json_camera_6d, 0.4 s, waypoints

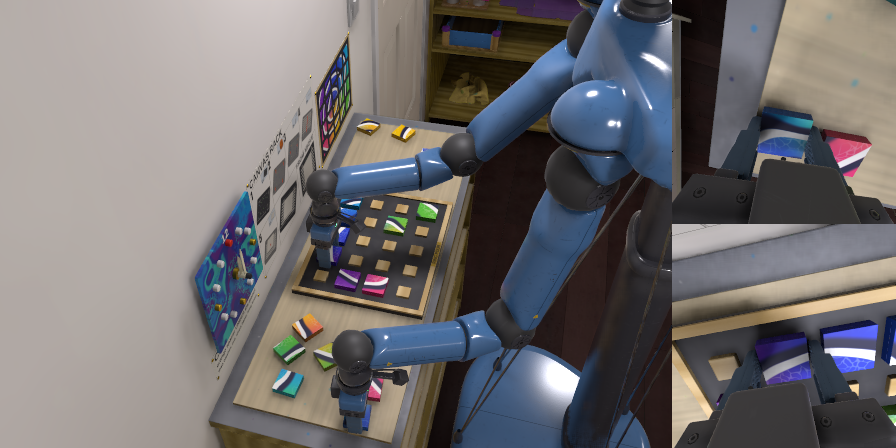R -17 72 1717, 6 70 71, 30 -69 66, 56. L 44 387 1414, 6 71 70, 17 -70 69, 51. Base. Camera 1299, -6 -70 -71
{"right": {"position": [-0.017, 0.072, 1.717], "rotation": [-0.953, -0.173, 0.247, 0.296, -0.691, 0.659], "gripper": 0.056}, "left": {"position": [0.044, 0.387, 1.414], "rotation": [-0.983, -0.080, 0.167, 0.174, -0.702, 0.690], "gripper": 0.051}, "base": [0.000, 0.000, 0.000]}

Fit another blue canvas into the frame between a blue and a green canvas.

{"right": {"position": [-0.018, 0.063, 1.708], "rotation": [-0.953, -0.172, 0.248, 0.296, -0.692, 0.658], "gripper": 0.056}, "left": {"position": [0.043, 0.378, 1.405], "rotation": [-0.983, -0.080, 0.167, 0.174, -0.702, 0.691], "gripper": 0.045}, "base": [0.000, 0.000, 0.000]}
